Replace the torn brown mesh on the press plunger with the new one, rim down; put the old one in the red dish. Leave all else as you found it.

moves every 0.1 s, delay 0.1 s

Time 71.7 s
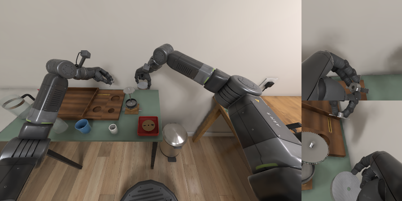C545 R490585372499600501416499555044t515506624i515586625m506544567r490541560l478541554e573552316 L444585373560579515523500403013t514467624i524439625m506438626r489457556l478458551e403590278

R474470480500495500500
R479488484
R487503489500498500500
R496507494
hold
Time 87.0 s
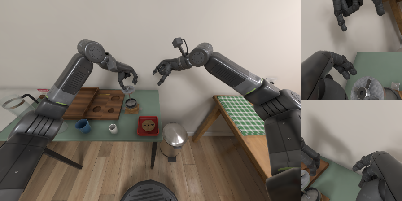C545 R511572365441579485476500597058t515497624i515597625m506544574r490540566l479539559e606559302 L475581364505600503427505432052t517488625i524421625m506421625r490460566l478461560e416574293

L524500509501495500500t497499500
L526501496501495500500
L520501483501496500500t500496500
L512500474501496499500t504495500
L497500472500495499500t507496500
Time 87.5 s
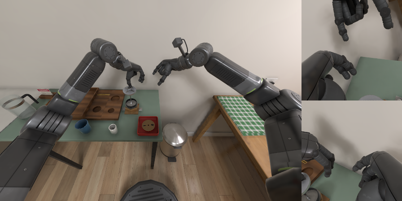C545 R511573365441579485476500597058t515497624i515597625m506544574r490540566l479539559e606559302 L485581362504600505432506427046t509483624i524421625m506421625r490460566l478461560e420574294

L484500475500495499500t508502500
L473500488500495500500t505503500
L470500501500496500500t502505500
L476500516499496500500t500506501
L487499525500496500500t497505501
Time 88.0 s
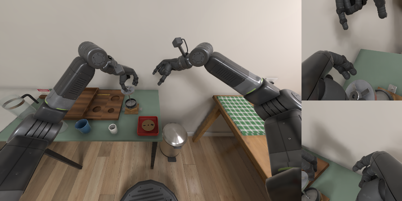C545 R511572365441579485476500597058t515497624i515597625m506544574r490540566l479539559e606559302 L474581359504600504439506421048t519485624i524421625m506421625r490460566l478461560e413577290

L503498526500496500500
L515500521501496500500t496501500
L524500510501495500500t497499500
L526500497501495500500t498497500
L521500484501496500500
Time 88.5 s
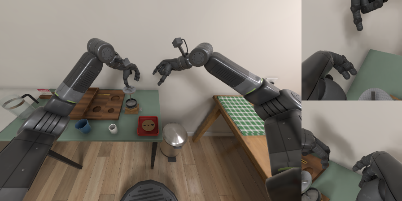C545 R511573365441579485476500597058t515497624i515597625m506544574r490540566l479539559e606559302 L481581367503600505445505417054t510490624i524421625m506421625r490460566l478461560e421573294

L513500475501496500500t505495500
L499500471500495499500t507497500
L485500474500495499500t507503500e479507490
L473499487500495499500t504503500
L470500501499496500500t502505501
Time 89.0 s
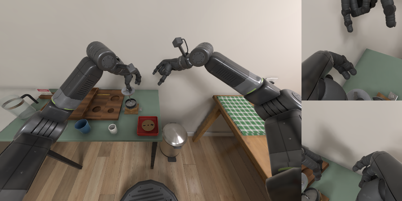C545 R511572365441579485476500597058t515497624i515597625m506544574r490540566l479539559e606559302 L478581357503600506452507413045t518482624i524421625m506421625r490460566l478461560e414576291

L476500515499496500500t499506501
L486500524500496500500
L501499526501496500500t496502500
L513499522501496500500
L524500511501496500500t496498500
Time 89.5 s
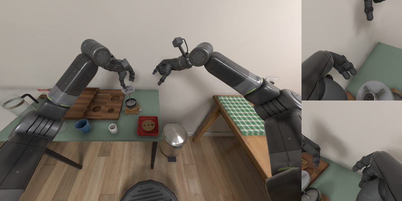C545 R511572365441579485476500597058t515497624i515597625m506544574r490540566l479539559e606559302 L474581367503600505458506409053t516490625i524421625m506421625r490460566l478461560e417574293

L526500499501495500500
L522499485501495500500t501495500
L514499475500496500500t505496500
L500499471500496500500t506498500
L485500473500495500500t506503500
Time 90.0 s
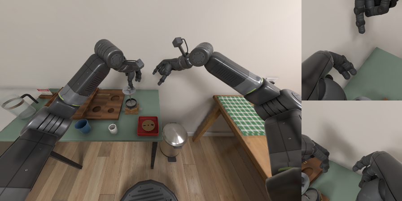C545 R511572365441579485476500597058t515497624i515597625m506544574r490540566l479539559e606559302 L482581361502600505465506406046t513482624i524421625m506421625r490460566l478461560e420575293

L474499486500495500500t504503500
L472500499500496500500t501506500
L481500504t499506500
Lt497505500
L499498499500500500500t497503501
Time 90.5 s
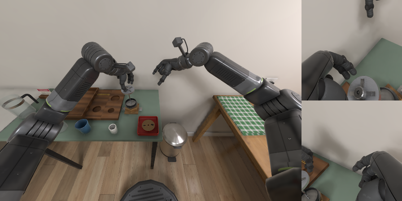C545 R511572365441579485476500597058t515497624i515597625m506544574r490540566l479539559e606559302 L473581359502600506471506405050t519487624i524421625m506421625r490460566l478461560e414577290

Lt496501501
Lt496500500
L499497499t498499500i500501500
L499494499t499490499i499504500m500504500r500500499l501500499
L501493496499500500500t500482498i499509499m500508499r500500497l501500497
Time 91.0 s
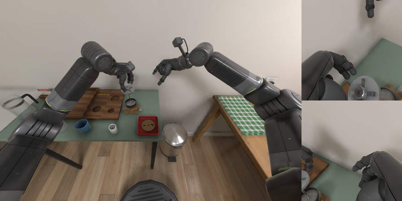C545 R511572365441579485476500597058t515497624i515597625m506544574r490540566l479539559e606559302 L473580359502600506471506404049t515486625i524422625m506422625r490460566l478461560e413576291

L503497490496500501500t502471494i499514498m500513497
L504501488495500501500t499501500i500501500m500500501r500500501l500500501
L503503491496500501500t499506502i501498501m500498502
L502503495i501497501m500499502l500500502
Lt500503501
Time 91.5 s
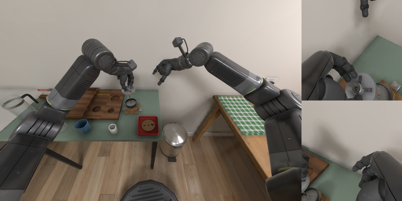C545 R511572365441579485476500597058t515497624i515597625m506544574r490540566l479539559e606559302 L474581355500600500471500404034t515477624i524428625m506427626r490460565l479461559e415576291

hold
L499499499t500499500
Lt500493500i500505500m500505500
Lt500488500i500511500m500511500
Lt500489500i500512500m500511500
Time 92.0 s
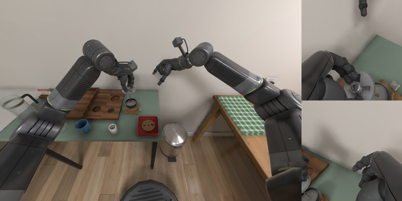C545 R511572365441579485476500597058t515497624i515597625m506544574r490540566l479539559e606559302 L474581355500600500471500404022t515472625i524434625m506434625r490460566l479461559e415576291

Lt501492498i499504499m500504499
Lt502482493i498507497m500507496r500499498l500500498
Lt503471488i497512495m499511494r500500497l501500497
L499498499500509500500t503472488i498515495m499513494
L499498499500525500500t502481493i498512496m500509496r500500497l501499497
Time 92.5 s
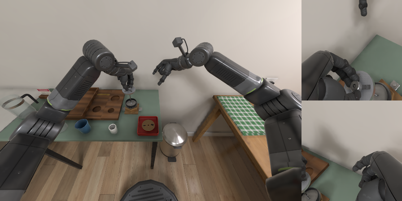C545 R511572365441579485476500597058t515497624i515597625m506544574r490540566l479539559e606559302 L474581355500600500467500406011t515465623i524437625m505439625r490460563l479461557e414576291

L498498499500537500500t502483493r500500497
L498499499500541500500t502481493m500509496l500500498
L499498499500541499500t501478491i498514495m500510496r500500497l500500498
L500498499500541499500t501476489i498515494m500510495l500500498
L500498499501533499500t500476490r500499497l500499498
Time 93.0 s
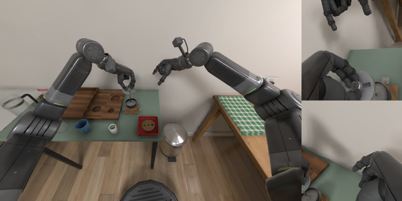C545 R511572365441579485476500597058t515497624i515597625m506544574r490540566l479539559e606559302 L474581355500600499415500448011t517465624i524437625m506441624r490460559l479460553e415574292

L500498499501518500500l500499498
Lt499475489i497516494
Lt499474488m499510495r499499499l500499499
Ll500499499
L499498498500501500500r499499499
L499498498500509500500
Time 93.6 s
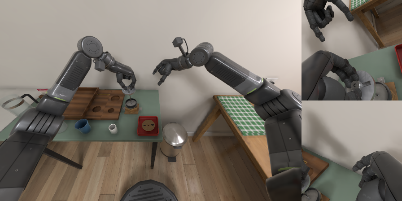C545 R511572365441579485476500597058t515497624i515597625m506544574r490540566l479539559e606559302 L474581355500600500408500462010t517464623i525437625m505441624r490458557l478458551e416573292

L499498499500516500500
L500498499500513500500
Lt498475489i496517494r500499500
hold
L500498498500501500500
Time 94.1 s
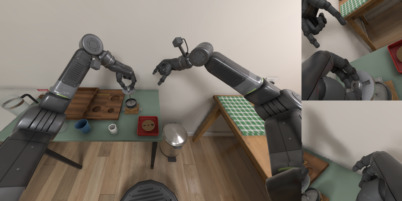C545 R511572365441579485476500597058t515497624i515597625m506544574r490540566l479539559e606559302 L474581355500600500403500476010t517464623i523436625m505441624r490457556l478458551e418571294

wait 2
Lt498487495i499509497m501505498
Lt500499500i500501500m500500501
Lt500501500i500499500m500499500
Lt500501500i500498500m500498500
Lt499501499i500498499m500498499
Lt499502500i500497500m500497500
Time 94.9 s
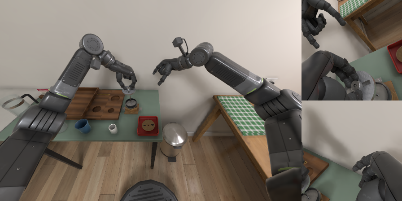C545 R511572365441579485476500597058t515497624i515597625m506544574r490540566l479539559e606559302 L474581355500600500403500477016t518467624i524434625m505439624r490457556l478458551e418571294

Lt498507500i500496500m500493500r500501502l500501503
Lt498507501i500498501m501493501r500502506
Li500501500r500501505l501502506
Li500501500
L499497499t499506500i500495500m501495500r500500502l500500503
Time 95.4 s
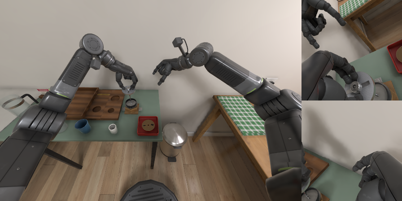C545 R511572365441579485476500597058t515497624i515597625m506544574r490540566l479539559e606559302 L474581355500600500403500477028t516475624i524432625m506432625r490459562l479460556e418571294

L499494499t499511500i500489500m500489500r500500502l500500502
L498488499t499516500i500484500m500485500r500500502l500500502
L495481500502499499500t500518500i500483500m500483500r500500502l501501502
L492480502505497498500t500517500i500484500m500484500r500500502
L488484503511495496500
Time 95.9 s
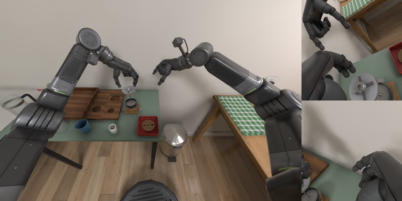C545 R511572365441579485476500597058t515497624i515597625m506544574r490540566l479539559e606559302 L472575356501600503403502475069t515495625i524410626m506411625r490459565l479461559e417568294

L485489504515493495500r500501501
L483492505516492494500r500501501
L483493505516492494500e477515484
L484494505516493494500
L484494505517493494500
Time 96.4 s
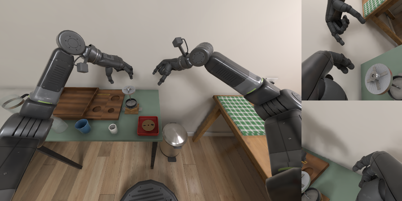C545 R511572365441579485476500597058t515497624i515597625m506544574r490540566l479539559e606559302 L465571360508595530408519466080t515501624i524406626m506406625r490460566l479461559e407575287

L484494505516493494500
L484495505516493494500
L485495506516493494500
L488495504513494495500
L491496502509496497500
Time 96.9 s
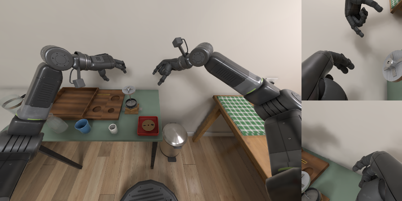C545 R511572365441579485476500597058t515497624i515597625m506544574r490540566l479539559e606559302 L458568364512582556415538463080t515501624i524406626m506406625r490460566l479461559e400585279

L495497501505497498500
hold
L500499499501500500500
L500499499
hold
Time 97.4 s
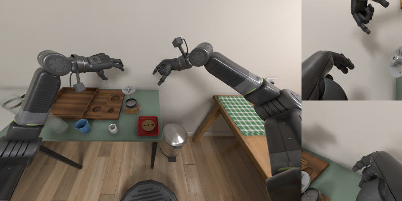C545 R511572365441579485476500597058t515497624i515597625m506544574r490540566l479539559e606559302 L457567365512579560416541463080t515501624i524406626m506406625r490460566l479461559e399586277

hold
hold
hold
hold
hold
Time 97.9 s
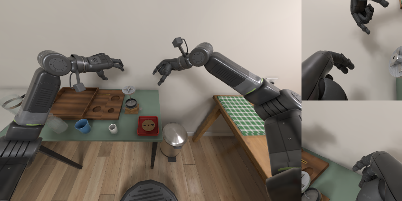C545 R511572365441579485476500597058t515497624i515597625m506544574r490540566l479539559e606559302 L457567365512579560416541463080t515501624i524406626m506406625r490460566l479461559e399586277

hold
hold
hold
hold
hold
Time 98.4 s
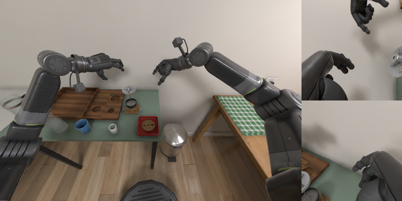C545 R511572365441579485476500597058t515497624i515597625m506544574r490540566l479539559e606559302 L457567365512579560416541463080t515501624i524406626m506406625r490460566l479461559e399586277

done
